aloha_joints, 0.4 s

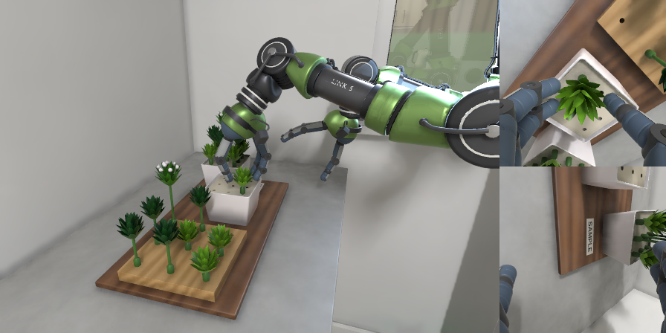R joints 6 -19 129 0 -106 0, 436 -257 945, 69 -7 -72, 71 -7 70, 126, tips 0 -75 146, 12 74 147, -12 74 147. L joints -37 27 79 -32 -80 -117, 591 -108 958, 6 -13 -99, 91 42 0, 42, tips 0 29 148, 12 -30 149, -12 -30 150. Torso joints 696. Base. Camera 539 500 1216, 5 -93 -37, -100 -6 0
[-0.652, 0.472, 1.381, -0.555, -1.402, -2.034, 0.33, 0.000, 0.029, 0.148, 0.012, -0.030, 0.149, -0.012, -0.030, 0.150, 0.101, -0.324, 2.251, 0.002, -1.851, -0.001, 1.00, 0.000, -0.075, 0.146, 0.012, 0.074, 0.147, -0.012, 0.074, 0.147, 0.696, 0.000, 0.000, 0.000]

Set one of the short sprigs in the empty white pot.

[-0.653, 0.471, 1.379, -0.555, -1.401, -2.033, 0.40, 0.000, 0.035, 0.147, 0.012, -0.036, 0.148, -0.012, -0.035, 0.149, 0.101, -0.324, 2.252, 0.002, -1.851, -0.001, 1.00, 0.000, -0.075, 0.146, 0.012, 0.074, 0.147, -0.012, 0.074, 0.147, 0.696, 0.000, 0.000, 0.000]
